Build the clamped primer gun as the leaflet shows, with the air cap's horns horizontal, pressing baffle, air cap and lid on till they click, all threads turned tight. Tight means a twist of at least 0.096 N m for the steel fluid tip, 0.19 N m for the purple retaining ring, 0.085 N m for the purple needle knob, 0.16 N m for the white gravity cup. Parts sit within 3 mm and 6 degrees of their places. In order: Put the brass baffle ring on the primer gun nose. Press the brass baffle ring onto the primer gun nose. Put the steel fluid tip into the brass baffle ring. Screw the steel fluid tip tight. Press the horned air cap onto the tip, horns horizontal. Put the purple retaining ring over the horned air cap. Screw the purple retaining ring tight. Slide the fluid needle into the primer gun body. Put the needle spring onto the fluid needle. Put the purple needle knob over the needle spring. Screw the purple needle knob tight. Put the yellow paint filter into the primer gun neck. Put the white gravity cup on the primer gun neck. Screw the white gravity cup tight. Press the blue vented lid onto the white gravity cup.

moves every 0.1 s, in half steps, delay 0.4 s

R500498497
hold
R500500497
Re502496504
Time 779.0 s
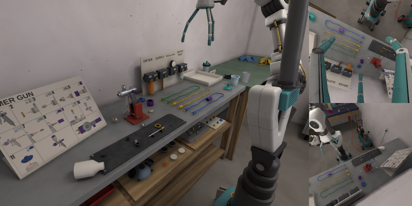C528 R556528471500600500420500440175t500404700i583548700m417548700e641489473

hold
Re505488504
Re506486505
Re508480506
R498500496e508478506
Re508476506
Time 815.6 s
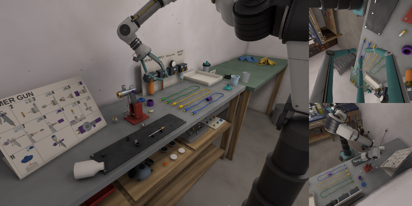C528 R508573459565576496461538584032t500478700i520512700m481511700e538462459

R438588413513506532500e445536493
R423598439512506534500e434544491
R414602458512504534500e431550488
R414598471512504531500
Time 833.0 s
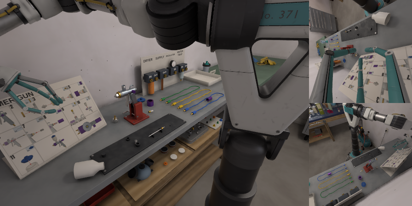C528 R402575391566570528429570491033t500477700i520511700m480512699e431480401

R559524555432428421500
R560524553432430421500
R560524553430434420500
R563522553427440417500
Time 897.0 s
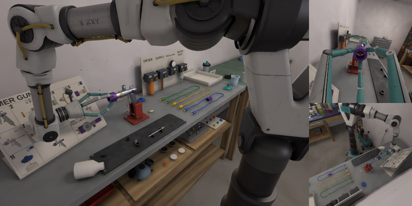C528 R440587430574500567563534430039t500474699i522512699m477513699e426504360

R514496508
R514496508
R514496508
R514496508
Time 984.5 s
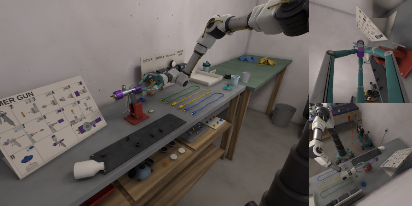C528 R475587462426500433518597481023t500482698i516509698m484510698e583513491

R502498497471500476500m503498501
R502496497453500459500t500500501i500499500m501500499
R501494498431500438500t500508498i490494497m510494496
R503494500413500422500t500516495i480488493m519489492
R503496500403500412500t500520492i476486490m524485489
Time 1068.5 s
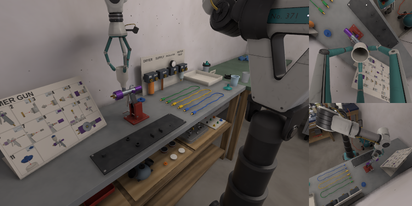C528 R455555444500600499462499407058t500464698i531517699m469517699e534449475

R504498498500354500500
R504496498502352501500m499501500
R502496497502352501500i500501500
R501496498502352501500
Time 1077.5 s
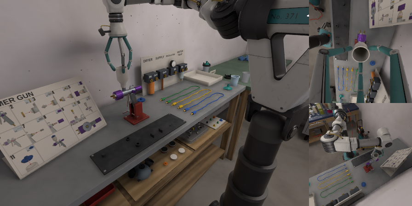C528 R455555444500600500467500594058t500465700i531518699m469518700e533476487

R504498498500630500500t500518496i477488494m523486493
R503496500500636500500t500516496i478488494
R504496498502640501500i478489494
R504496498502640501500
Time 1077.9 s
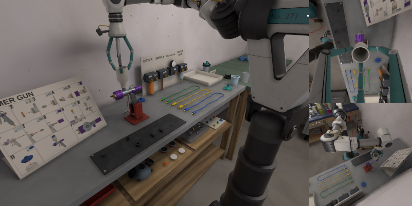C528 R455555444500600500502500600053t500468699i529516699m471517700e533475487

R504496498500640500500
R504496498500640500500
R504496498500640500500e500480493
R504496498500640500500
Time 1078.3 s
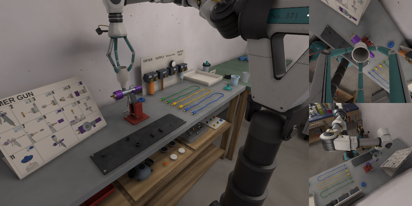C528 R455556444500600500569500572052t500468699i529516699m472517699e534471486

R504496498500640500500
R504496498500640500500
R504496498500640500500
R504496498500640500500i477490493
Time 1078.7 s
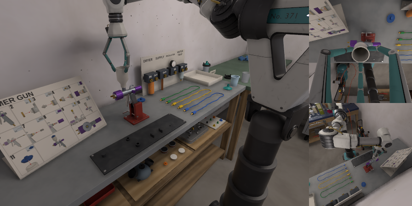C528 R455556444500600500600500503052t500468699i529516699m472517699e534467485

R504496498500640500500
R502496497500640500500e496466482
R502496497500640500500
R502496497500640500500
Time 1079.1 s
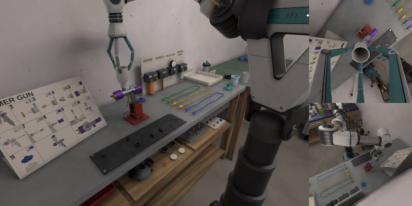C528 R455556444500600500574500432052t500468699i529516699m472517699e534461482

R502496497500640500500
R502496497500640500500
R502496497500640500500e491456466
R502496497500634500500
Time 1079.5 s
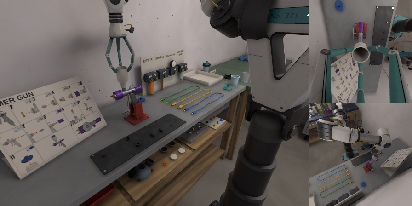C528 R455556444500600500506500400051t500468699i528516699m472516699e534454478

R502496497500598500500
R502496497500556500500
hold
Ri478491494m523489493
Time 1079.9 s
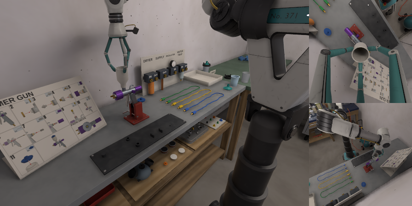C528 R455556444500600500434500425051t500468699i528516699m472516699e533446472

hold
hold
R502496497500492500500t500508498i489495497m511494497
R502496497500482500500t500499500i500499500m500499500
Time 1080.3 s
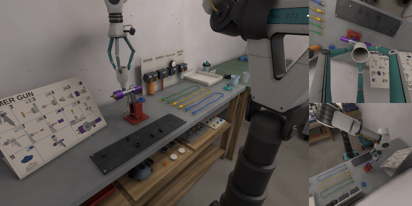C528 R455556444500600500413500450051t500468699i528516699m472516699e532443470

R501496498500460500500i501500500m499500500
R501496498500438500500t500499500i502501500m499501500
R503496500500410500500t500499500i502501500m499502500
R503498500500386500500t500498500i502501500m499502500e505558544
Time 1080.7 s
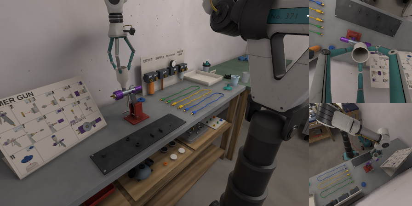C528 R455556444500600500415500448053t500467699i528516699m470516699e532443470

R503498500500370500500t500498500i502501500m499502500
R502498497500362500500m499501500
R504498498500360500500m499501500
R504498498500360500500t500499500i501501500
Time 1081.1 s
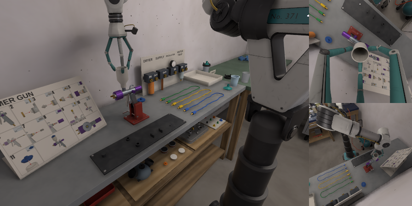C528 R455555444500600500444500417058t500465699i530517699m469517700e533448474

R504498498502360501500
R503498500502360501500
R502498497500360500500
R502496497500360500500
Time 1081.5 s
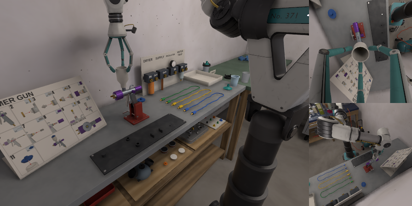C528 R455556444500600500517500401061t500463699i532518699m468518700e534457480

R502498497500360500500
R503498500500360500500
R504498498500360500500
R504496498500360500500
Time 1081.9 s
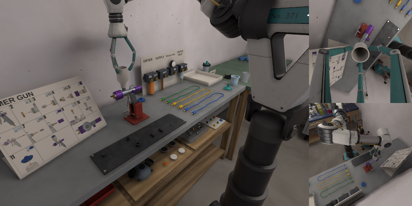C528 R455556444500600500581500441062t500463699i532519699m468519700e534463483

R502496497500360500500
R501496498500360500500e499534512
R501498498500360500500
R503498500499360502500
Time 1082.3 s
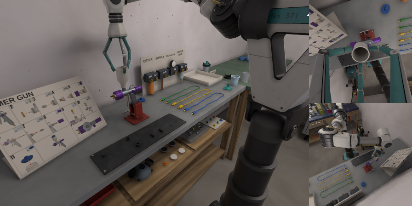C528 R455556444500600500599500515062t500463699i532519699m468519700e534468485

R504498498499360502500
R504496498500360500500
R504496498502360501500
R501498498502368501500
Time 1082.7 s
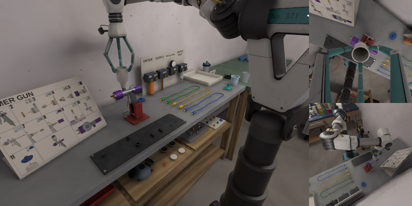C528 R455556444500600500560500580062t500463699i532519699m468519700e533473487

R501498498500402500500
hold
hold
hold
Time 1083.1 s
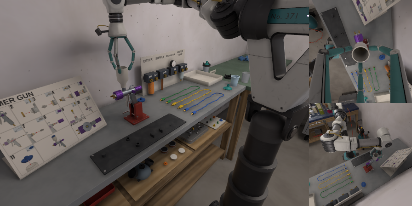C528 R455556444500600500488500599062t500463699i532519699m468519700e533475487

hold
hold
R504496498500508500500t500504500i496498500m504498500
R504496498500518500500
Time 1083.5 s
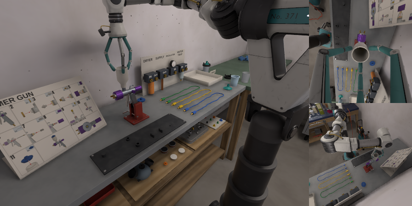C528 R455556444500600500465500594062t500463699i532519699m468519700e533476488

R504496498500538500500t500504500m504498500
R502498497500560500500t500504500i496498500m500499500
R502498497500590500500t500503500m505497499e500498500
R502498497500614500500t500509498i487493497m513492496
R504498498500630500500t500515496i479489494m522487493
